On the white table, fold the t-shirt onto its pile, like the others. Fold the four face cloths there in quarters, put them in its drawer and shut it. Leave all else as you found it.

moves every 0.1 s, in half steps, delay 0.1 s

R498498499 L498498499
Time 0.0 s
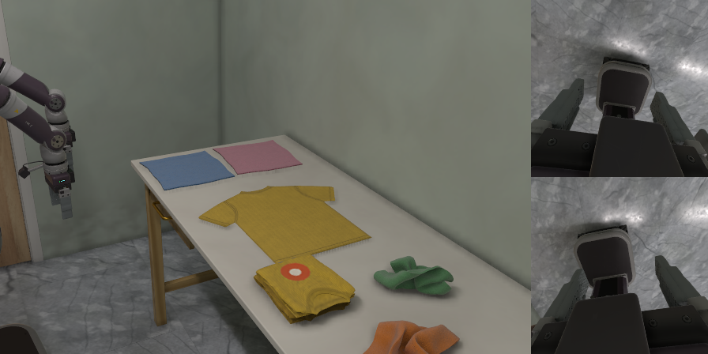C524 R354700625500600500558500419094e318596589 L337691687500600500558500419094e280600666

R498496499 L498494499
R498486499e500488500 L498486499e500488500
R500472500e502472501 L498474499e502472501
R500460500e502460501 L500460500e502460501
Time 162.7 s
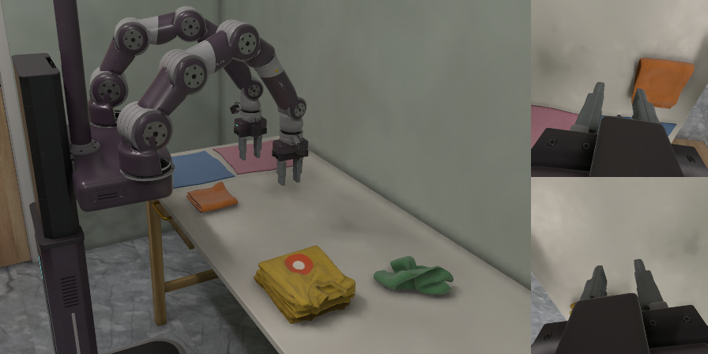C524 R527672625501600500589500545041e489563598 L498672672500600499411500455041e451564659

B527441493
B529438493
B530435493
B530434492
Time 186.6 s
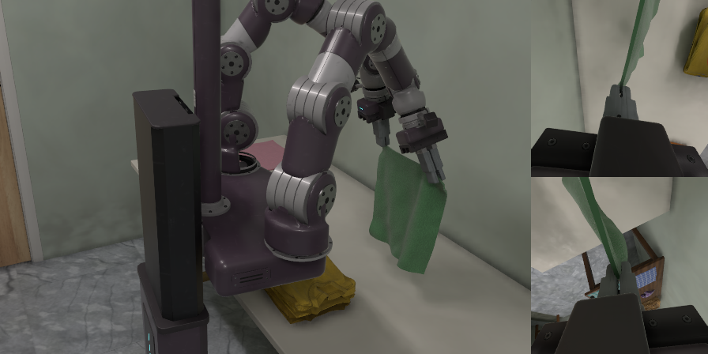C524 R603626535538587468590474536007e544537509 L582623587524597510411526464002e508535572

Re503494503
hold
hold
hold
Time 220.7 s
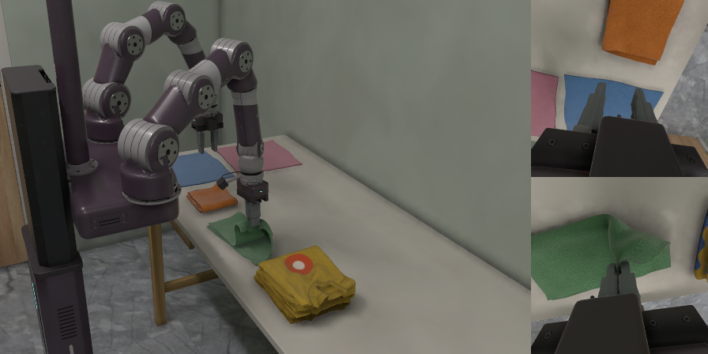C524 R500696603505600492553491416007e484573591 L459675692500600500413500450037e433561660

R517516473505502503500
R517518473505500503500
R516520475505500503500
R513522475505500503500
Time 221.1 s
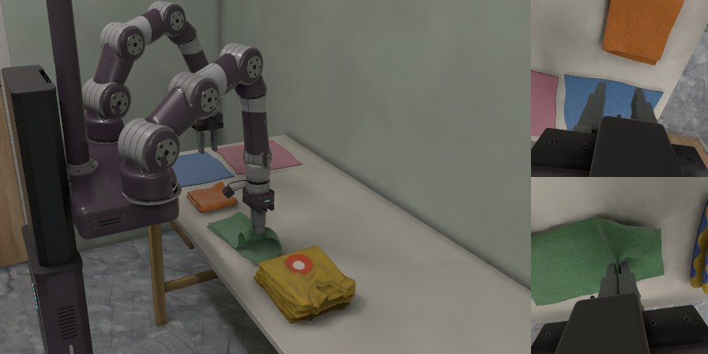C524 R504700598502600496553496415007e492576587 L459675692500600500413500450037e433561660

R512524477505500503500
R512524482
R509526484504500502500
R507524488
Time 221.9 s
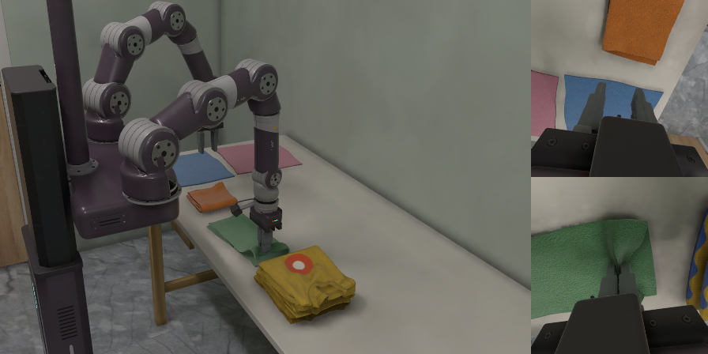C524 R508709592500600500553500415007e499583584 L459675692500600500413500450037e433561660

R505494491500500500528
R506494489
R506494489500500500517
R505494491
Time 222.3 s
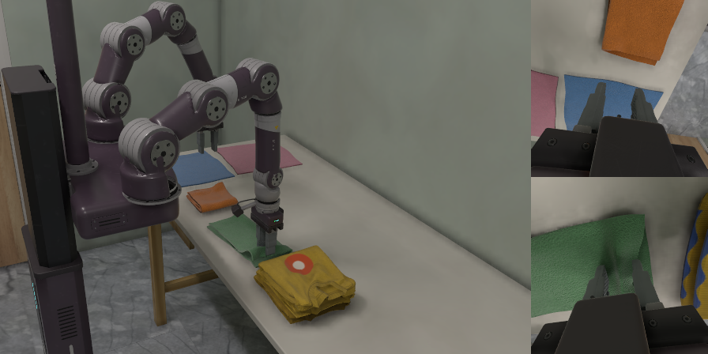C524 R509708590500600500553500415035e500582583 L459675692500600500413500450037e433561660

R503494490500500500511
R503494490
R505494491
hold
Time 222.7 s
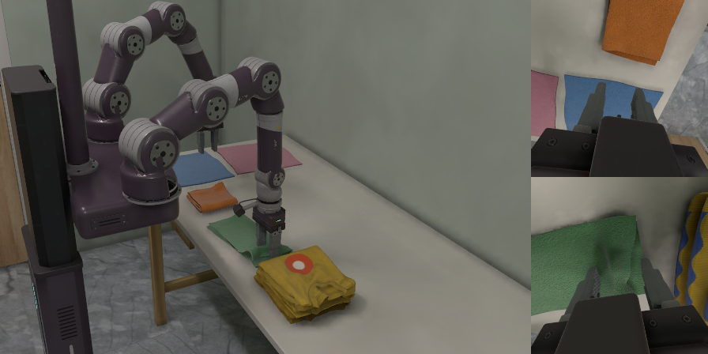C524 R510707589500600500553500415058e500581581 L459675692500600500413500450037e433561660

R500498496
hold
hold
R496502500502500501500
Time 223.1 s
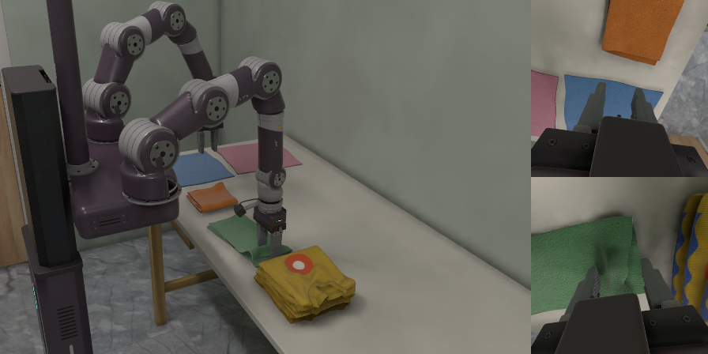C524 R510707588500600500553500415058e501581580 L459675692500600500413500450037e433561660

R495506502504498502500
R495508502505498503500
R495508502505498503500
R493508501505498503500
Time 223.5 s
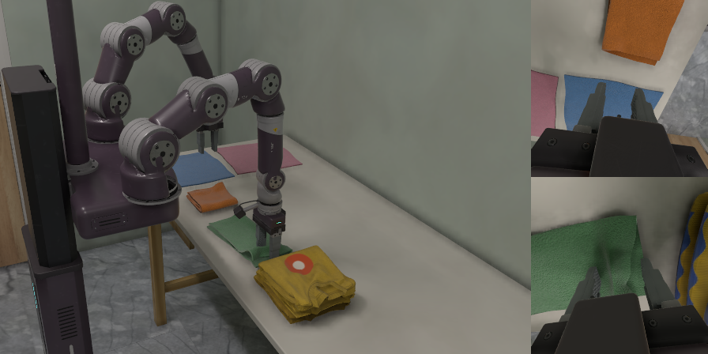C524 R509709589498600502554503416058e500583580 L459675692500600500413500450037e433561660

R493508501505498503500
R496506500
R496504498
R497504496500500500497
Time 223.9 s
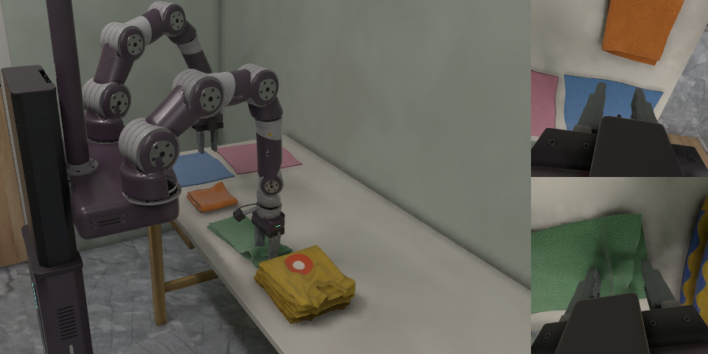C524 R509710589497600504554505416058e499585578 L459675692500600500413500450037e433561660

R499504497
R498506499
R498508499
hold
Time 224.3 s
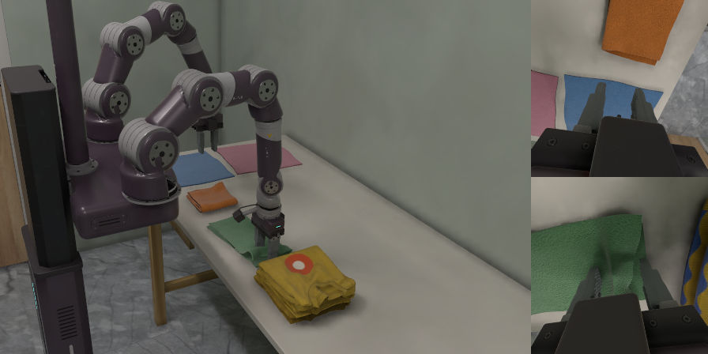C524 R508711589497600504554505416055e499585578 L459675692500600500413500450037e433561660

hold
R496506503502498501495
R493506505502498501490
R492506507502500501500
R493506505504500502494
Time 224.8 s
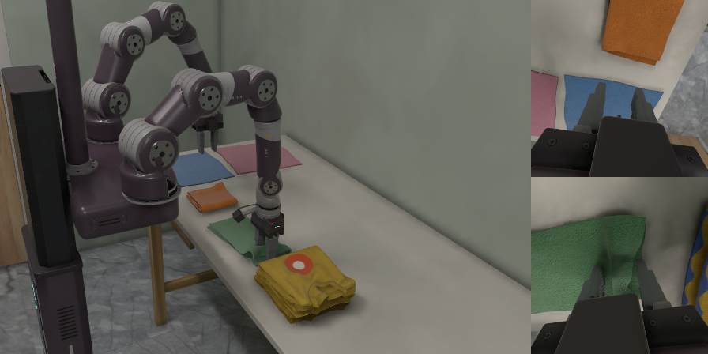C524 R508711590497600505555505417045e498585578 L459675692500600500413500450037e433561660

R494506506
R495506504504500502494
R495506504
R495506504503502504495
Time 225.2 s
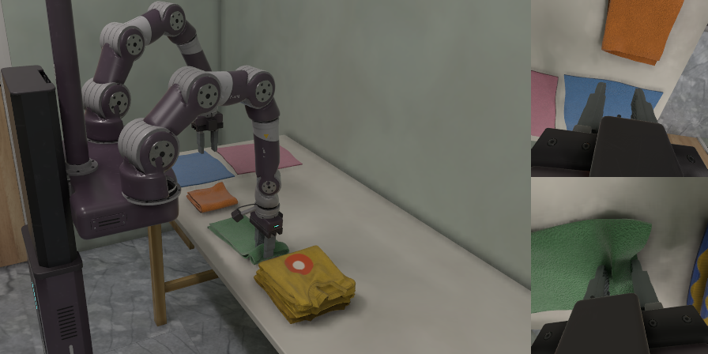C524 R507711591497600507555507417033e497586577 L459675692500600500413500450037e433561660

R494506506503500504500
R493506505504500502494
R493506505504500502500
R493506505502500501494
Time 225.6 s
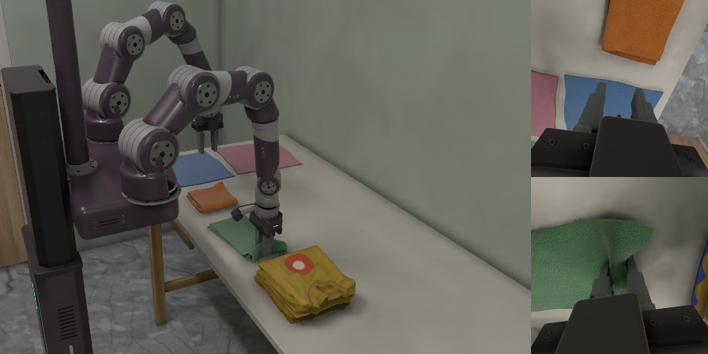C524 R506711592495600508555509417023e496586577 L459675692500600500413500450037e433561660

R494506506
R494506506501500503492
R494506506
R494508503500500500493
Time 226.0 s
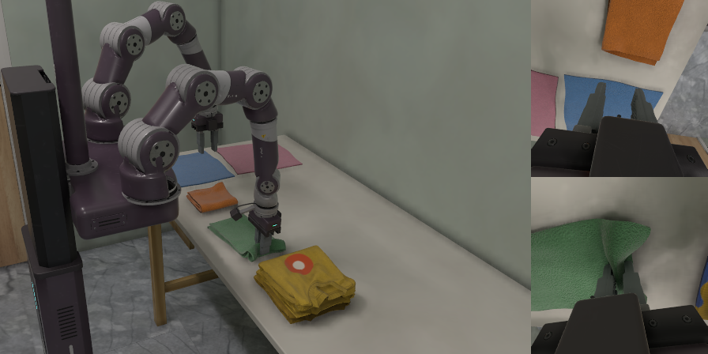C524 R506711593495599509555510417015e496586577 L459675692500600500413500450037e433561660

R494508503
R495508502500500500494
R497508501502500501494
R498508499500500500494
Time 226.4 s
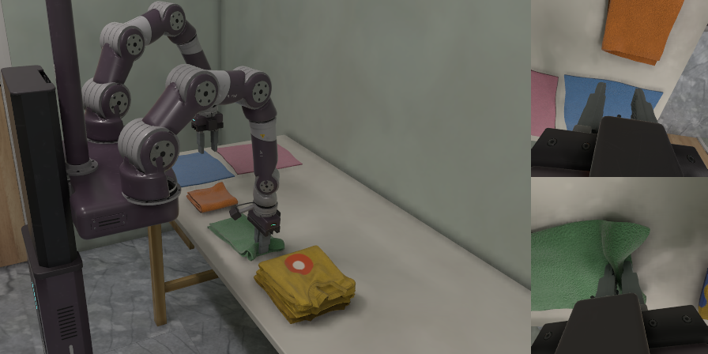C524 R505711594495599509555510417012e495586578 L459675692500600500413500450037e433561660

hold
hold
hold
R496498500498500499500
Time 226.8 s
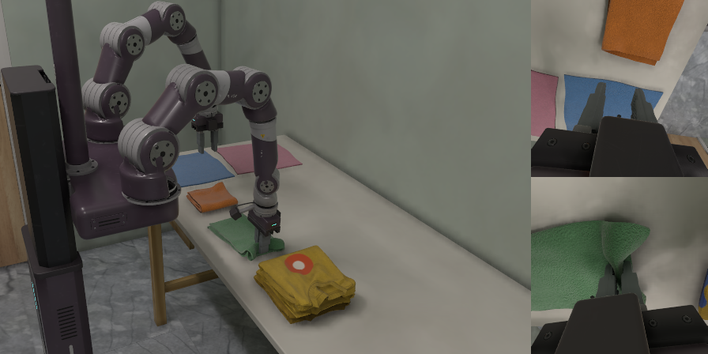C524 R505711594495599509555510417011e495586578 L459675692500600500413500450037e433561660

R495490502496500498500
R494482503493500496500
R494476503491500495500
R493474505491500495500
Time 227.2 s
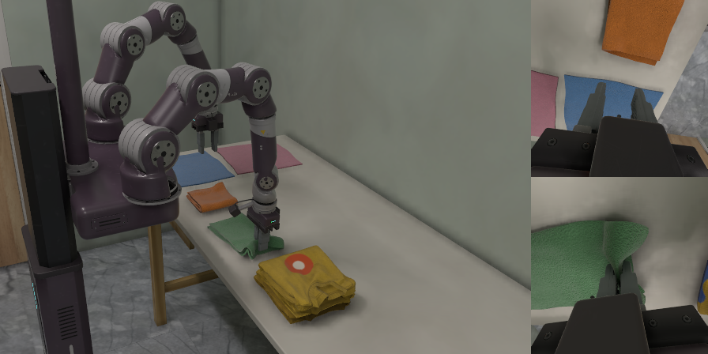C524 R505709595496600506555507417009e495584580 L459675692500600500413500450037e433561660

R493474505493500496500
R489474508493500496500
R487472511492500493500
R485474515492500493500
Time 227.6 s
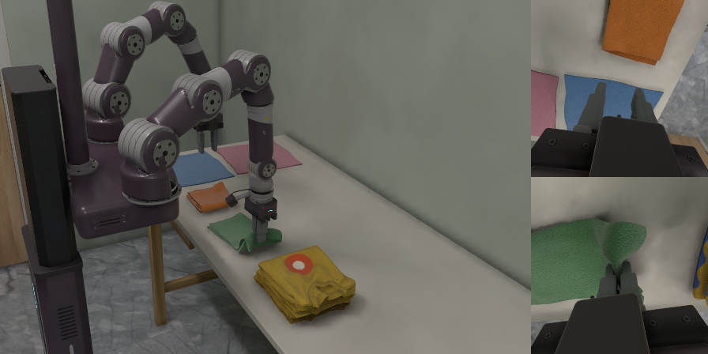C524 R504703597499600501555501417009e494577586 L459675692500600500413500450037e433561660

R487476520492500493500
R485478524491500495500
R481480526491500495500
R478484527492500493500
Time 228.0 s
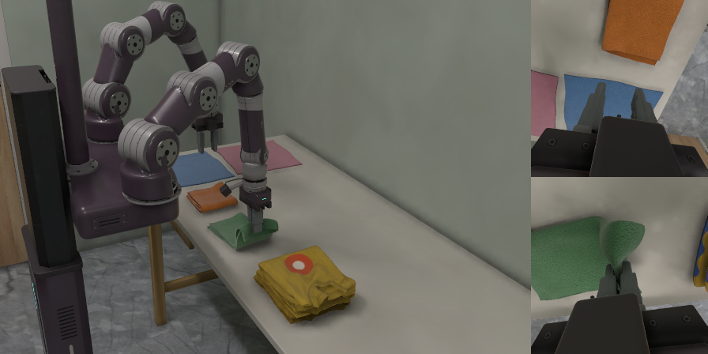C524 R500698601504600495555494417009e487573589 L459675692500600500413500450037e433561660

R477486529490500492500
R477490529489500492500
R477494529486500492500
R477500529486500492500
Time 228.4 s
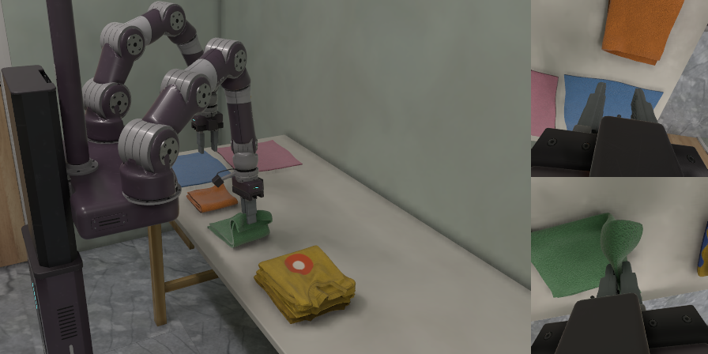C524 R496695608509599488555485418009e479573594 L459675692500600500413500450037e433561660

R478504527487500491500
R478510527489498492500
R479512525489498492500
R481514522489500492500
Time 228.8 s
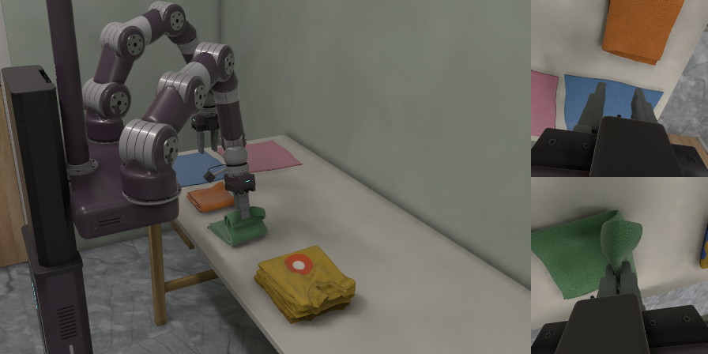C524 R491697615515596477554472421009e470579602 L459675692500600500413500450037e433561659

R483516523490500492500
R484516521492500493500
R485516519494498494500
R486514517493500496500
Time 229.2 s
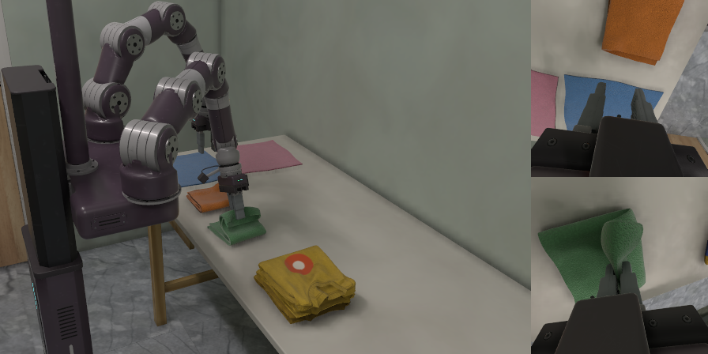C524 R488700620520593470552464423009e465586606 L459675692500600500413500450037e433561659

R487514516493500496500
R488512514496500495500
R490510510496498495500
R493506505
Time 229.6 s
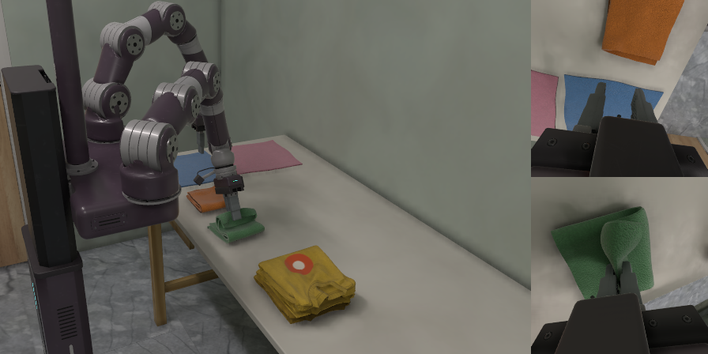C524 R485703624523591466551459425009e462592608 L459675692500600500413500450037e433561659

hold
hold
hold
hold
hold
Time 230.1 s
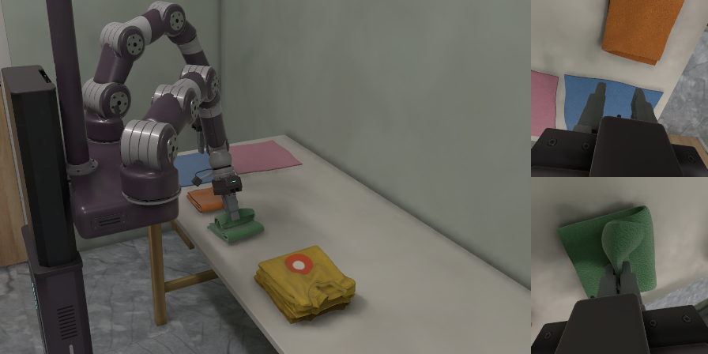C524 R485704624524591465552458425009e462593609 L459675692500600500413500450037e433561659

R501498498
R503498499
hold
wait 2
R496496503507500504513
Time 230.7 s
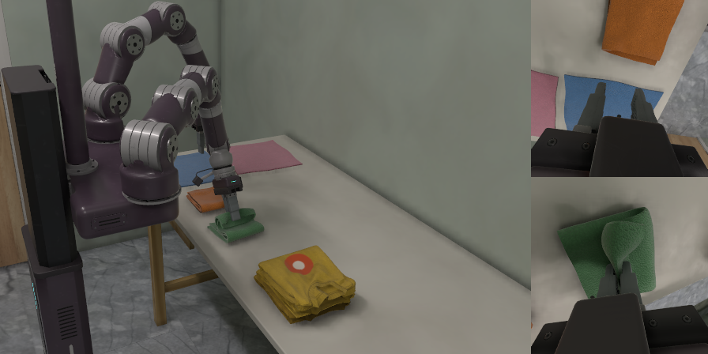C524 R485704625524591465552458425009e462593609 L459675692500600500413500450037e433561659

R492494507513500509525
R490494510515500510500
R490496510517500511512
R492496511517500511500
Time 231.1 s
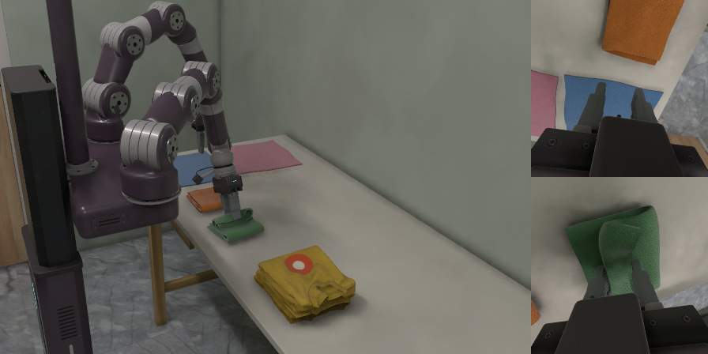C524 R484703626519594472554466423034e463590608 L459675692500600500413500450037e433561659

R492496511517500511512
R490498510517502511500
R490500510517502511512
R492500511517500511500
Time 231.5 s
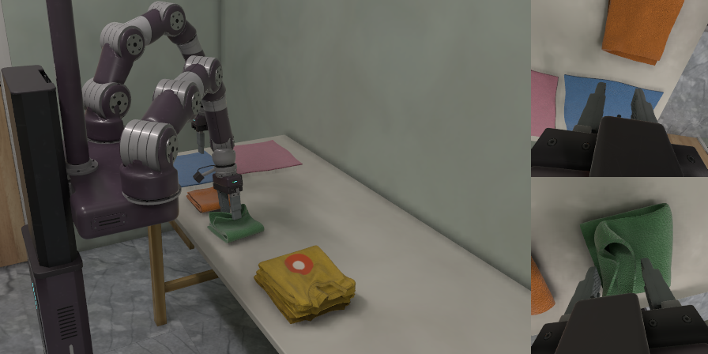C524 R482703630510598485555482419069e466586605 L459675692500600500413500450037e433561660

R492500510517500511500
R494498506
hold
hold
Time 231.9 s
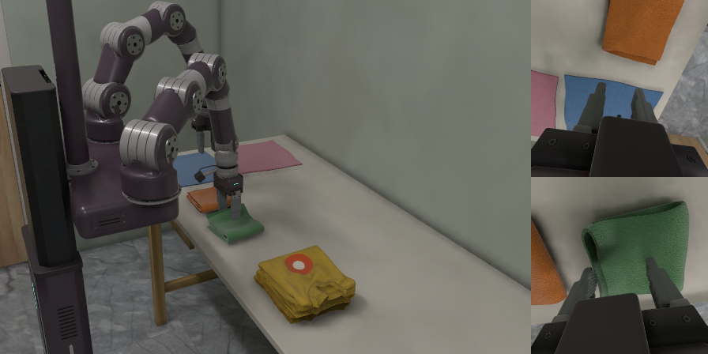C524 R480703632505600494556492418070e467584605 L459675692500600500413500450037e433561660

hold
hold
R500500496502500501500
R498500495
hold
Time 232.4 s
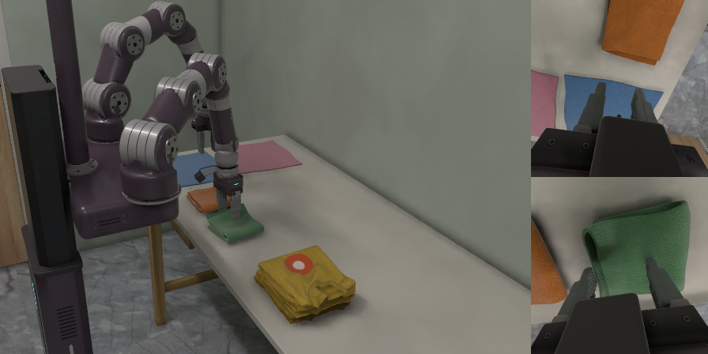C524 R480704631504600494556493417070e467584604 L459675692500600500413500450037e433561659

hold
hold
R497484501502494501497 L509500491
R496468503504490502495 L519504486
R498458504504488505500 L527506480
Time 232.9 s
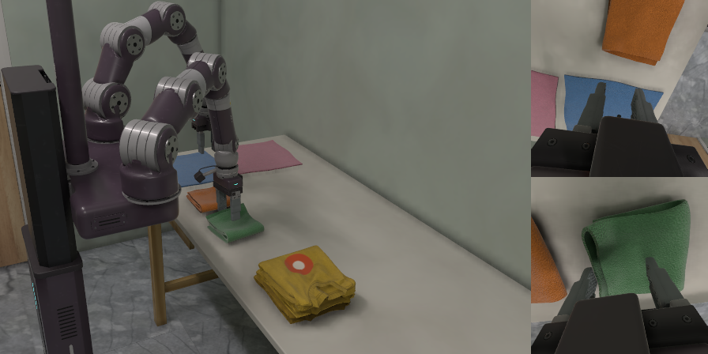C524 R480702632504600495558494419065e467581604 L460675691500600500413500450037e435561659

R501458503506486506496 L529506480
R504458502504484505500 L532506479
R508460498505482503496 L533508477
R516464491504476502500 L534510475
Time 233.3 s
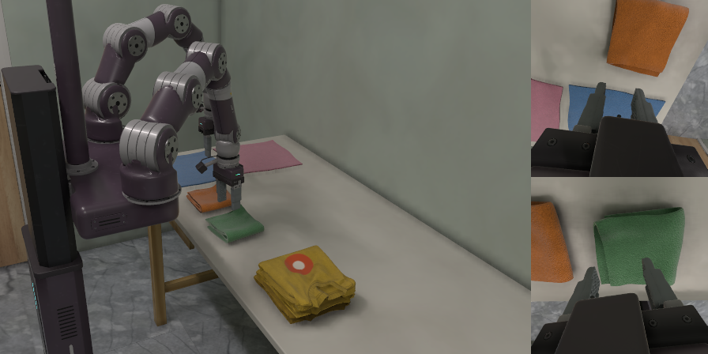C524 R480693633501600499567499426057e468574600 L467677687500600500413500450037e439563657

R524470486500470500496 L535510474
R534476480498468499500 L538510473500502500500
R541482475500468500496 L539510471
R549488470500466500500 L539510471
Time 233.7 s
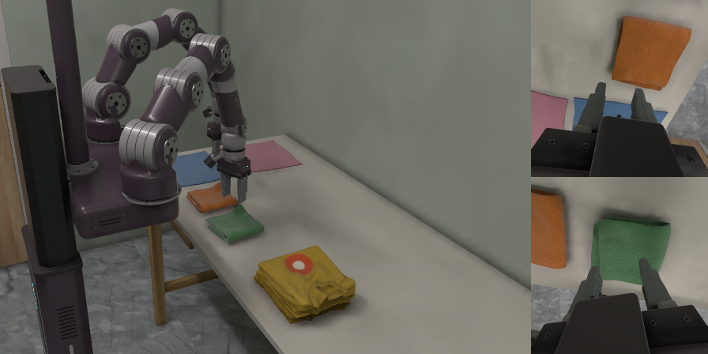C524 R485688630501600500580500439053e471571597 L474679683499600500413499451037e443566655

R554494464498464499496 L538510468
R558500461498464499500 L536510467
R561502460498466499495 L537512466
R561504460500466500500 L539512467
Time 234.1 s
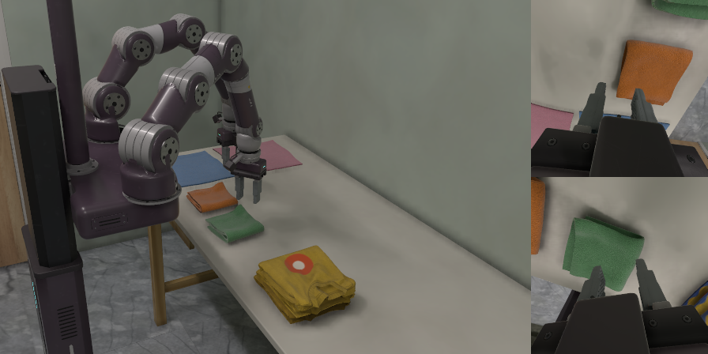C524 R496687623500600500593500462045e478569593 L482682676499600500413499451037e449569652

R561506460500464500496 L537512466501502498500
R560508462499464497500 L536512467
R559508464499464497500 L534512466
R554506468499464497500 L534510466
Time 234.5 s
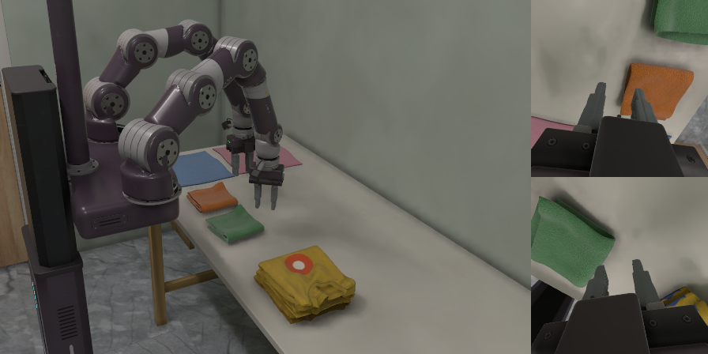C524 R511688615500600500600500491036e489572586 L491686669500600500412500452037e455573647

R550506471501466498500 L531512464
R547506473501468498500 L530512466
R544506474498468499500 L530512466
R542504477498468499500 L531508469
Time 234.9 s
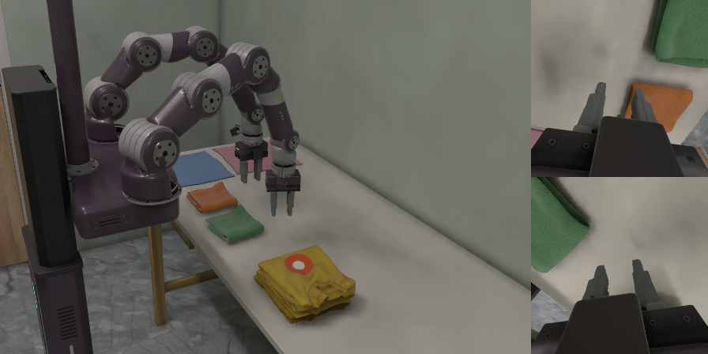C524 R522690609500600500599500516036e496574582 L498689662500600500413500452037e460576643

R539504478501470498500 L527510471
R534504480501472498500 L526508473
R531504481499476497500 L522508473
R529502484498478499500 L521506475500502500500
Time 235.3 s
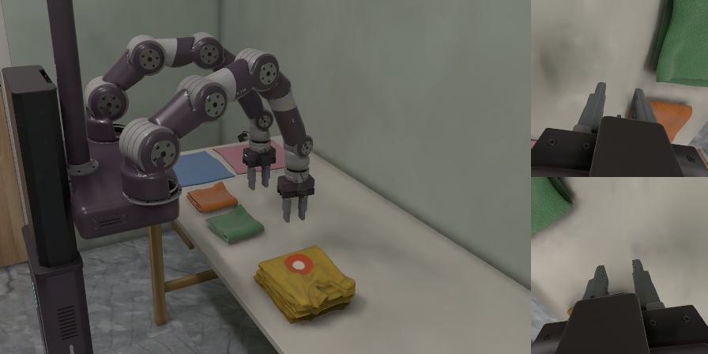C524 R530691605500600500593500537036e500577579 L504691656500600500412500452037e463580639

R526502487500480500500 L518508480
R515500493501488498500 L511504488
hold
hold
